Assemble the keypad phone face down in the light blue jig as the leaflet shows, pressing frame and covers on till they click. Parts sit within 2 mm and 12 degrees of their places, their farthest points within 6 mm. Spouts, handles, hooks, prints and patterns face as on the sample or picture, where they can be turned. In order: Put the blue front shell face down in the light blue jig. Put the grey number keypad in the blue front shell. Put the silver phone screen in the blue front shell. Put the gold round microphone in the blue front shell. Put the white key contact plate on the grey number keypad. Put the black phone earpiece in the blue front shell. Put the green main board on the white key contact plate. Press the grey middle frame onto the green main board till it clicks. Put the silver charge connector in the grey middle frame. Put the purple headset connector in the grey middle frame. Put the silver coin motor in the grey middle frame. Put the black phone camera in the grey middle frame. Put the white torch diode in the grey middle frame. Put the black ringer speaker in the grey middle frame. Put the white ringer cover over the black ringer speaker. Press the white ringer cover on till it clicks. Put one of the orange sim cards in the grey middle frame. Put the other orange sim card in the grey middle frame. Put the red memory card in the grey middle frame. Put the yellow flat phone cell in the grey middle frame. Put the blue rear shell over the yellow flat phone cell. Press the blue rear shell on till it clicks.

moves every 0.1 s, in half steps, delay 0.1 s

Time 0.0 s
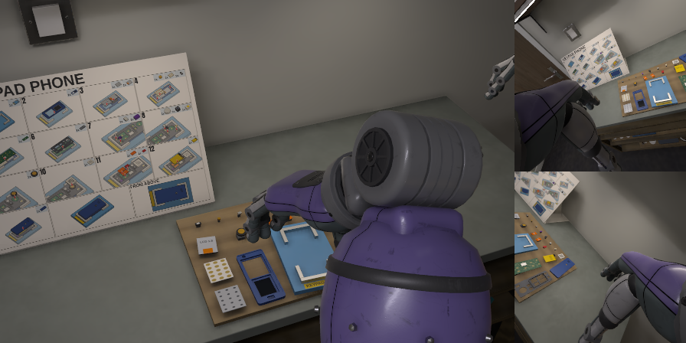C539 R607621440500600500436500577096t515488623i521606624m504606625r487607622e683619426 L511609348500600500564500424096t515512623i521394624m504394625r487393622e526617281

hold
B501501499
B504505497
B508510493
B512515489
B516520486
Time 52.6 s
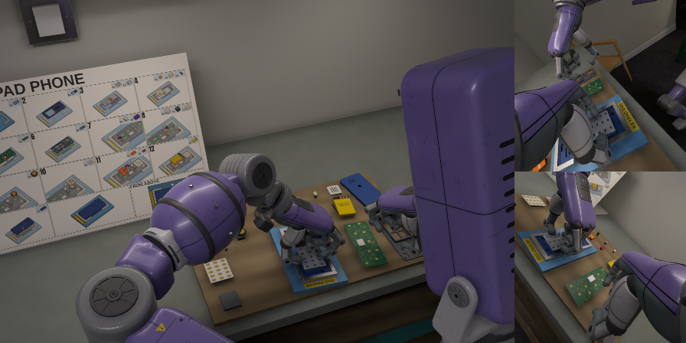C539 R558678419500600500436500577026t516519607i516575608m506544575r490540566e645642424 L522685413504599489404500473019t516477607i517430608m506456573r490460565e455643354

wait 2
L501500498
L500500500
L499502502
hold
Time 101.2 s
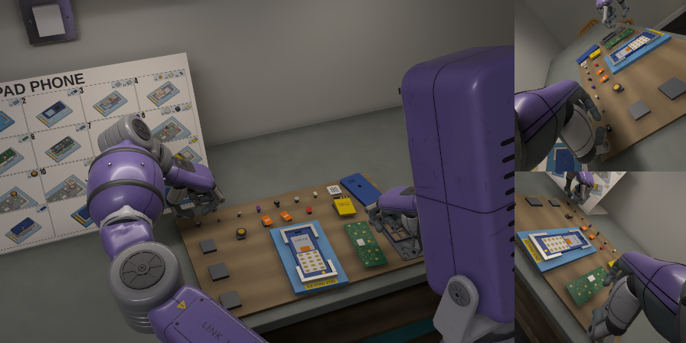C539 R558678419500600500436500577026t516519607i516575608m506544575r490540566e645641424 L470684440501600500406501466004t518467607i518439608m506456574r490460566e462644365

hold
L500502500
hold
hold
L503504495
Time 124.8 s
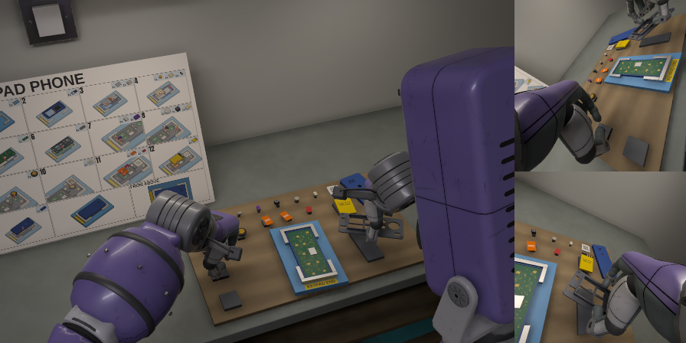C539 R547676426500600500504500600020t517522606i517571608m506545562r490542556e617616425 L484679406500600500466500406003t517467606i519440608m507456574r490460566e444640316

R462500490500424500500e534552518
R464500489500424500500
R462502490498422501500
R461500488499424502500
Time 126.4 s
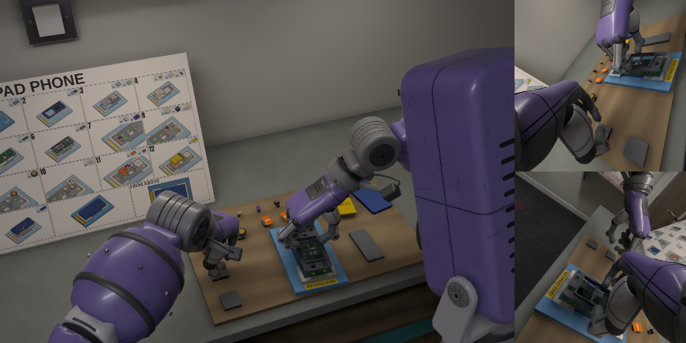C539 R521681418500600500403500475020t517522606i517571608m506545562r490542556e617640432 L484679406500600500466500406003t517467606i519440608m507456574r490460566e444640316

hold
hold
R500500500
Rt499506498r500501500
R500502500
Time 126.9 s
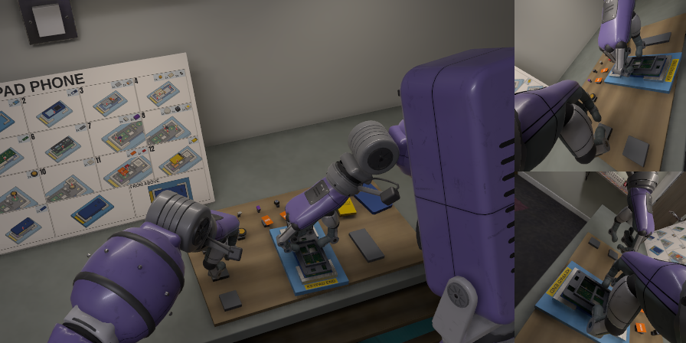C539 R520682418500600500403500474020t517522606i517571608m506545562r490543556e617640432 L484679406500600500466500406003t517467606i519440608m507456574r490460566e444640316

R500504500498498499500
R501506502
R501506502
hold
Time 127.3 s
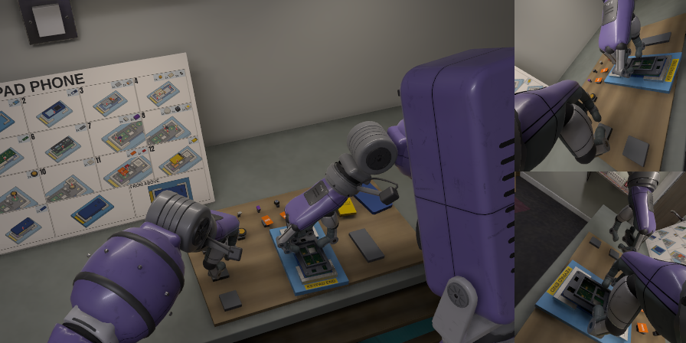C539 R521683418500600499404500473020t516523606i517571608m506545562r490543556e617641432 L484679406500600500466500406003t517467606i519440608m507456574r490460566e444640316

R500502500
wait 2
R500500500500504500500
R500500500500506500500
hold
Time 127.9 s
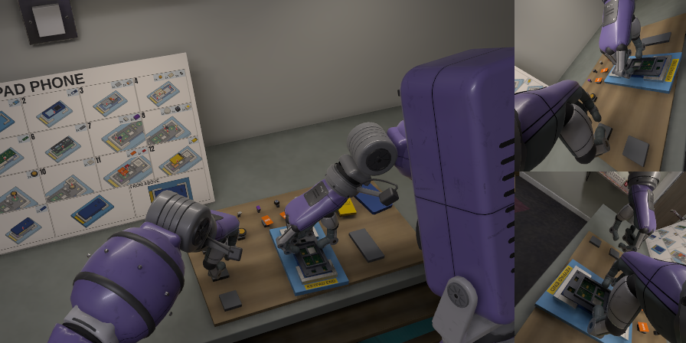C539 R521683418500600499403500476020t516523606i517571608m506545562r490543556e617641432 L484679406500600500466500406003t517467606i519440608m507456574r490460566e444640316

hold
R498500501498500499500
R499500502
R500500500
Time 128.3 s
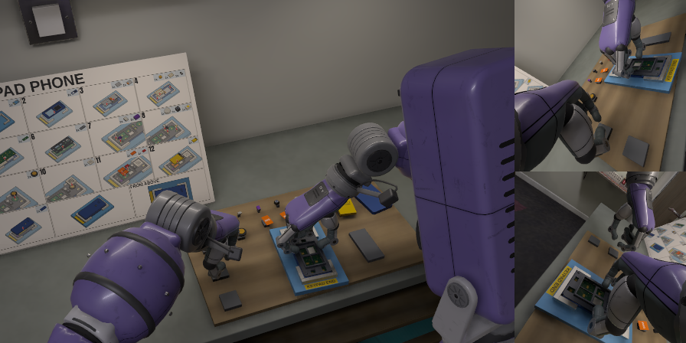C539 R520683418501600498403500476020t516523606i517571608m506545562r490543556e616641432 L484679406500600500466500406003t517467606i519440608m507456574r490460566e444640316

R502500499498502501500
hold
R500500500500500500500
hold
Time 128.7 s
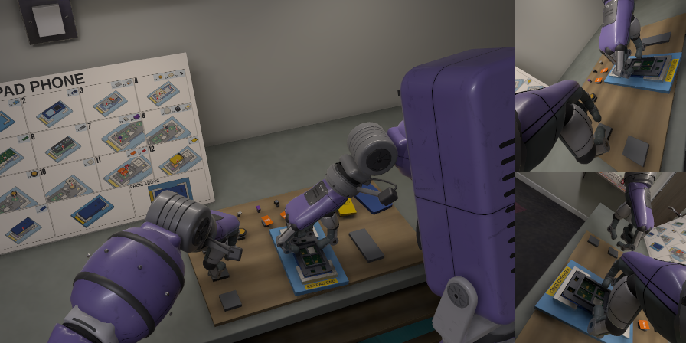C539 R521683418501600497403500477020t516523606i517571608m506545562r490543556e617641432 L484679406500600500466500406003t517467606i519440608m507456574r490460566e444640316

hold
hold
R501500502
hold
R499500498
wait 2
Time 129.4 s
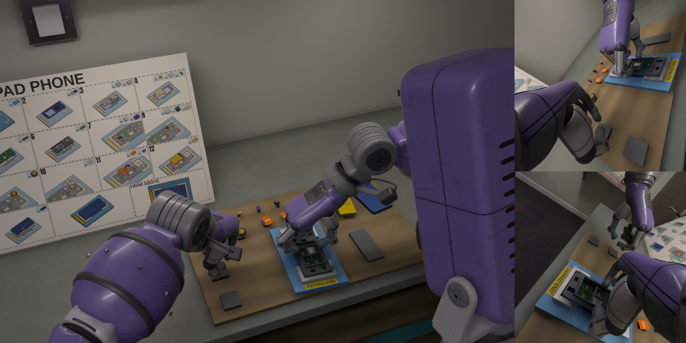C539 R521683418501600497403500476020t516523606i517571608m506545562r490543556e617641432 L484679406500600500466500406003t517467606i519440608m507456574r490460566e444640316

hold
R500502500
R500504500
hold
hold
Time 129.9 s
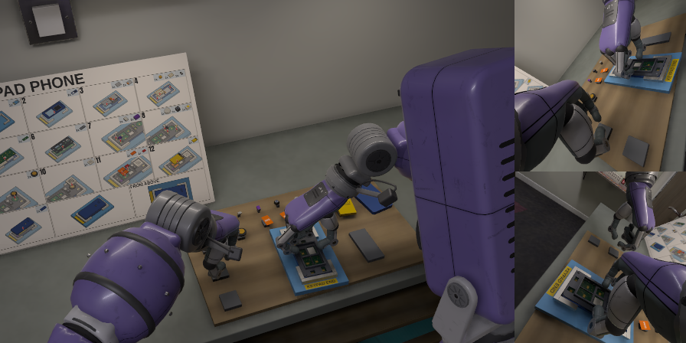C539 R520684418501600497403500476020t516523606i517571608m506545562r490543556e617641432 L484679406500600500466500406003t517467606i519440608m507456574r490460566e444640316

hold
R502504499
R502510499
R500514500
R500520500
R500524500
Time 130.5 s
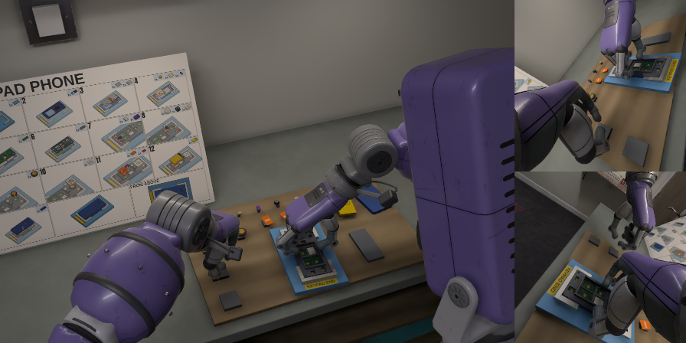C539 R521684418500600498403499476020t516523606i517571606m506545562r490543556e617642432 L484679406500600500466500406003t517467606i519440608m507456574r490460566e444640316

R500530500t501505500
R500534500
R502536499
R502536499
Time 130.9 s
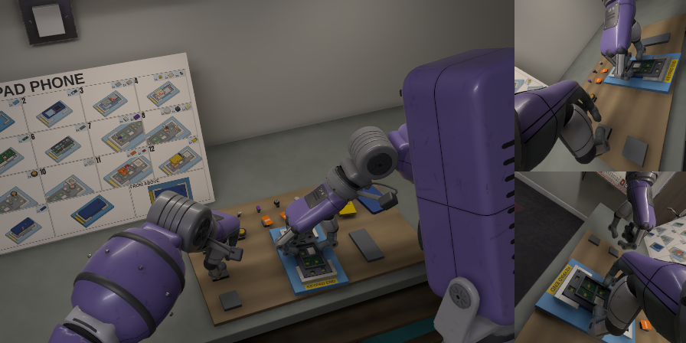C539 R520685418499600498403499477021t516522605i517571606m506545562r490543556e617642432 L484679405500600500466500406003t517467606i519440608m507456574r490460566e444640316

R500534500
R500524500
R502512499e502496499
R502504499
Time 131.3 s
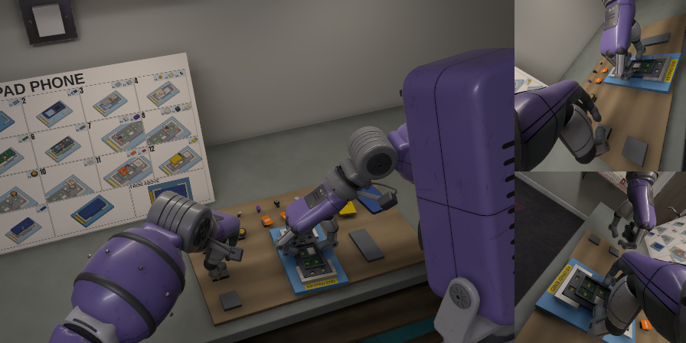C539 R520685418500600498403500476020t516522605i517571606m506545562r490543556e617641432 L484679406500600500466500406003t517467606i519440608m507456574r490460566e444640316

R502496499
hold
R500498500
hold
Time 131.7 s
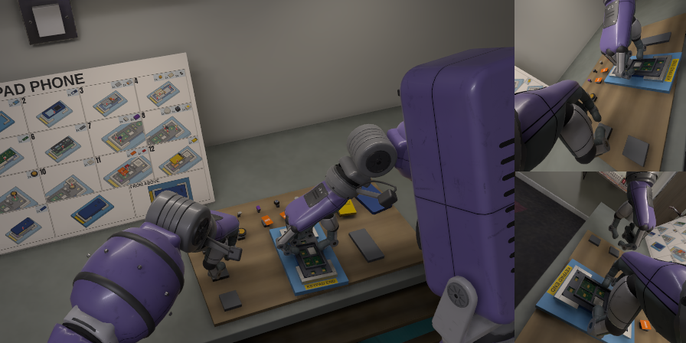C539 R521684418501600497403500476020t517522607i517571607m506545562r490543556e617641432 L483679406500600500466500406003t517467606i519440608m507456574r490460566e444640316

hold
Rt500503499i500497499
Rt500500499i500500501
Rt500499500i500501500
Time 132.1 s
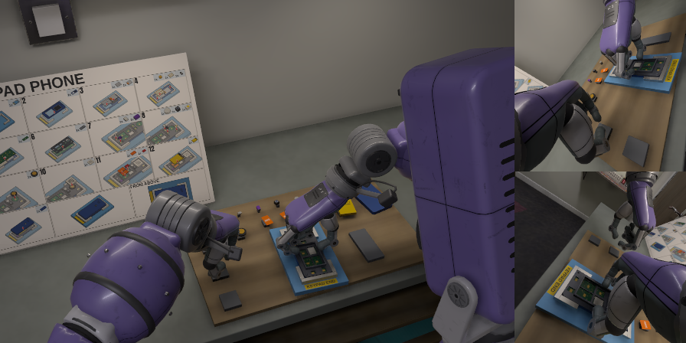C539 R521684418501600497403500476020t516522607i517571608m506545562r490543556e617641432 L484679406500600500466500406003t517467606i519440608m507456574r490460566e444640316

Rt500498500i500502500
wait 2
Rm500500502r500499502
Rm500499506r500499505
Rm500498507r500499505
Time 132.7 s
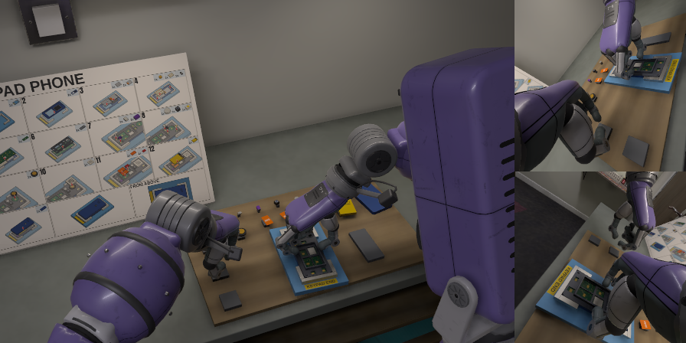C539 R521684418501600497403500476023t517520607i517573608m506544565r490542558e617641432 L484679406500600500466500406003t517467606i519440608m507456574r490460566e444640316

Rm500499507r500499505
Rm500500506r500499505
R500496500r500499504 L501500504500502500500t500499500i500501500
R500486500r500499503 L502498514500506500500t500496498i500504498m500500499r500500499
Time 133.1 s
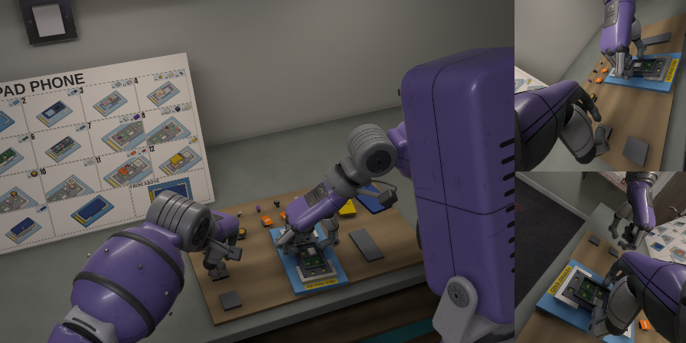C539 R521684418501600497403500476022t517520607i517573608m506543572r490541564e617641432 L484679406500600500466500406003t517467606i519440608m507456574r490460566e444640316

R504480499500502500500m500500501 L505496532500516500500t500499500i500501500m499500500r500500501
R513478501500510500500m500500501 L506496552500526500500t501495498i501504498m500500498r500500499
R527480501500524500500 L508498575500536500500t500501501i500498501m500500501r500500501e508488583
R546486502500540500500 L510498590500544500500t500501501
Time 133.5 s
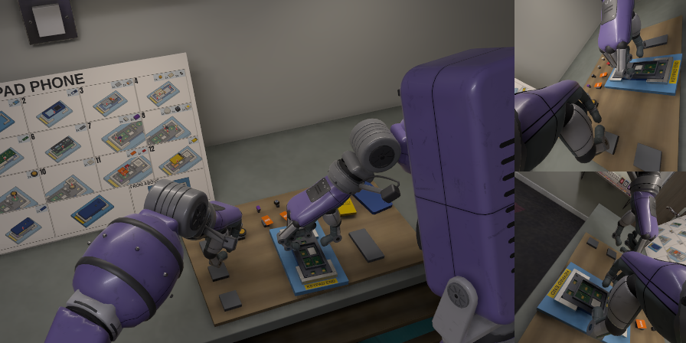C539 R522680418501600497402500481022t517520607i517573608m506543574r490540566e620638431 L485678414500600500452500412000t518463605i519444607m506456573r490460565e446639328

R567492502502556499500 L513500600500548500500
R584496504502570499500 L514502604500550500500
R590498502502576499500 L512506596502546501500
R590500502502578499500e571480470 L508512583502540501500
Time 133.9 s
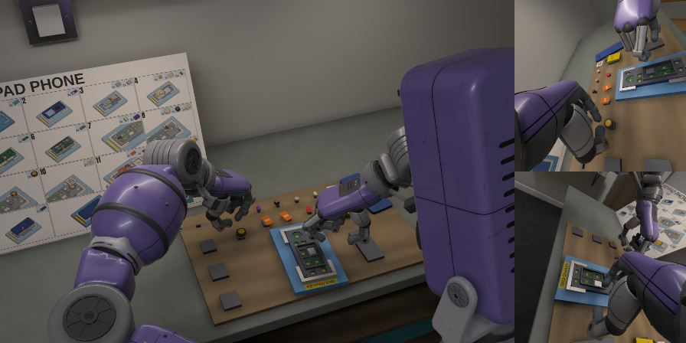C539 R537678418500600499403500525023t517520607i517573608m506543574r490540566e637634426 L488678435500600499425500434001t518465606i519441608m506456575r490460566e454640353

R585500501502574499500e557482472 L505520563502532501500
R573500503499564498500e538488479 L502524539502520501500
R555502504499550498500e521492486 L500526521501508502500
R534502503499532498500 L498522509500502500500
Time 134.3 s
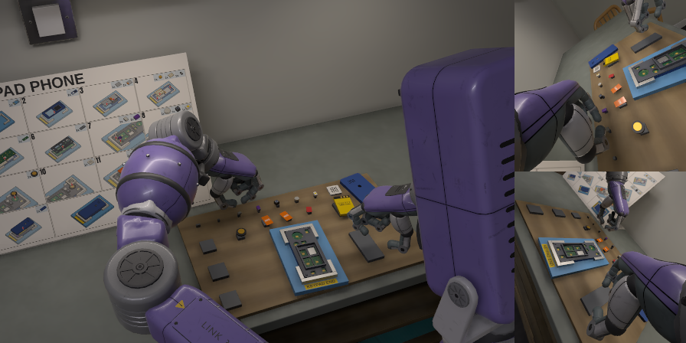C539 R556678419499600500430499571023t517520607i517573608m506543574r490540566e647631421 L489683447500600500413500451001t518465606i519441608m506456575r490460566e463643366

R517502502499518496500 L499518502
hold
hold
hold
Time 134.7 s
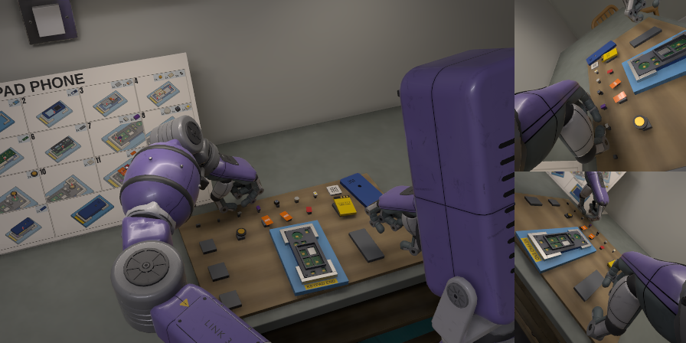C539 R558678419500600500436500577023t517520607i517573608m506543574r490540566e647630421 L489685447500600500413500451001t518465606i519441608m506456575r490460566e463644366

hold
L502502493500498500500
L505506488500496500500
L503508489
